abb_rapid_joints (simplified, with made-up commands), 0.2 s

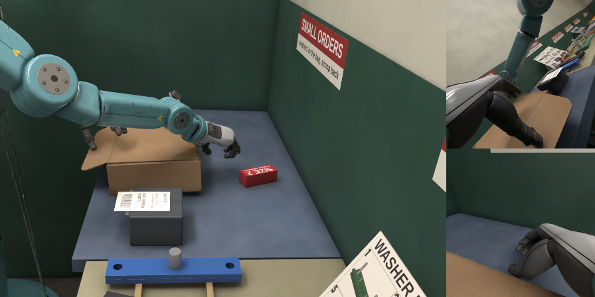R joints 47 6 -47 42 36 -22 47, 641 -49 61, 15 58 -80, 98 -19 4, 30, tips 15 24 125, 21 69 125, 4 69 125. L joints -2 16 -45 109 -5 -19 12, 364 -44 108, 44 -41 -80, -59 54 -60, 94, tips 16 8 124, 21 -101 125, 4 -100 125. Torso joints 379. Base. Camera 372 -1062 561, 24 87 -42, 97 -24 7
T_ROB_R: MoveAbsJ [46.6,5.9,-46.7,42.2,36.1,-22.4,47.1], v10, fine, tool0;
T_ROB_R: g_MoveTo 30.0;
T_ROB_R: Set_thumb [15.1,24.4,124.8];
T_ROB_R: Set_index [21.3,69.2,125.0];
T_ROB_R: Set_middle [3.7,69.5,125.0];
T_ROB_L: MoveAbsJ [-1.9,16.4,-44.8,108.6,-4.6,-19.0,12.3], v10, fine, tool0;
T_ROB_L: g_MoveTo 93.7;
T_ROB_L: Set_thumb [15.7,8.3,123.8];
T_ROB_L: Set_index [21.3,-100.6,125.4];
T_ROB_L: Set_middle [4.2,-100.3,125.3];
Set_torso [378.5];
Set_base [0.0,0.0,0.0];

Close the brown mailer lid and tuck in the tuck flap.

T_ROB_R: MoveAbsJ [46.6,6.0,-46.6,42.4,36.2,-22.5,47.1], v10, fine, tool0;
T_ROB_R: g_MoveTo 29.5;
T_ROB_R: Set_thumb [14.6,25.3,124.1];
T_ROB_R: Set_index [21.1,68.5,125.1];
T_ROB_R: Set_middle [3.8,69.0,125.3];
T_ROB_L: MoveAbsJ [-1.8,16.2,-44.7,107.9,-4.7,-18.1,12.3], v20, fine, tool0;
T_ROB_L: g_MoveTo 94.8;
T_ROB_L: Set_thumb [16.1,9.4,124.3];
T_ROB_L: Set_index [21.3,-101.0,125.1];
T_ROB_L: Set_middle [4.3,-100.4,125.3];
